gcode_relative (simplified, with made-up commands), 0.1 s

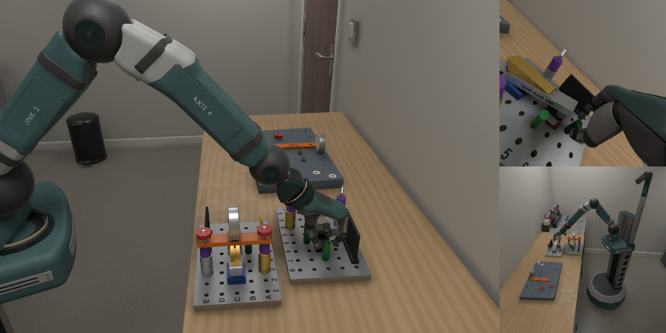R 636 -206 65, 6 -2 -100, 93 -36 6, 11, tips 15 28 124, 16 66 126, 7 43 70. Base. Camera 214 -742 596, 37 81 -46, 90 -43 -2

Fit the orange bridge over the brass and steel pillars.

G91 G1 X-0.1 Y0.0 Z4.6 A0.0 B0.0 C0.0 S11.7
